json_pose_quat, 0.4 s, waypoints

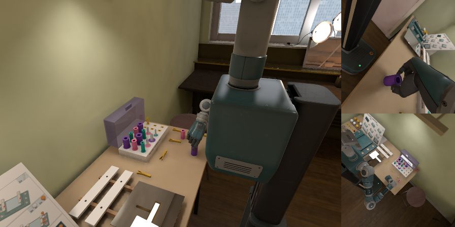R 213 -294 55, 20 0 -98, 2 100 0, 18, tips 15 22 124, 15 67 125, 7 44 64, -10 41 58, -21 40 53. Base. Camera 66 455 687, 31 -81 -49, -94 -35 -1
{"arm": {"position": [0.213, -0.294, 0.055], "rotation": [0.103, 0.011, 0.995, 0.000], "gripper": 0.018, "thumb": [0.015, 0.022, 0.124], "index": [0.015, 0.067, 0.125], "middle": [0.007, 0.044, 0.064], "ring": [-0.010, 0.041, 0.058], "little": [-0.021, 0.040, 0.053]}, "base": [0.000, 0.000, 0.000]}

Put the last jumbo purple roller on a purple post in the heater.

{"arm": {"position": [0.273, -0.290, 0.092], "rotation": [0.102, 0.010, 0.995, 0.001], "gripper": 0.004, "thumb": [0.016, 0.034, 0.122], "index": [0.016, 0.055, 0.122], "middle": [0.007, 0.045, 0.063], "ring": [-0.010, 0.041, 0.057], "little": [-0.021, 0.041, 0.051]}}
